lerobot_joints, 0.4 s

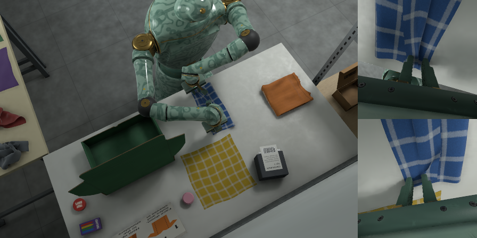R joints 108 27 -84 86 -122 105 26, 609 -98 820, 2 15 -99, 0 99 15, 18. L joints 135 -12 -106 99 141 -90 128, 384 -87 821, 0 15 -99, 0 -99 -15, 18. Torso joints 136. Base. Camera 1005 -433 2210, -35 13 -93, 46 89 -5
{"right_j1.pos": 107.9, "right_j2.pos": 27.2, "right_j3.pos": -84.4, "right_j4.pos": 86.0, "right_j5.pos": -121.6, "right_j6.pos": 105.2, "right_j7.pos": 25.6, "right_grip.pos": 17, "left_j1.pos": 134.7, "left_j2.pos": -11.9, "left_j3.pos": -106.0, "left_j4.pos": 98.9, "left_j5.pos": 141.3, "left_j6.pos": -90.0, "left_j7.pos": 128.4, "left_grip.pos": 16, "t1.pos": 135.8, "forward.pos": 0.0, "left.pos": 0.0, "turn_left.pos": 0.0}

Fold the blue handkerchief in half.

{"right_j1.pos": 110.3, "right_j2.pos": 28.4, "right_j3.pos": -87.9, "right_j4.pos": 86.6, "right_j5.pos": -123.2, "right_j6.pos": 107.8, "right_j7.pos": 23.8, "right_grip.pos": 17, "left_j1.pos": 132.9, "left_j2.pos": -13.0, "left_j3.pos": -104.6, "left_j4.pos": 97.0, "left_j5.pos": 137.4, "left_j6.pos": -86.5, "left_j7.pos": 127.7, "left_grip.pos": 16, "t1.pos": 135.8, "forward.pos": 0.0, "left.pos": 0.0, "turn_left.pos": 0.0}
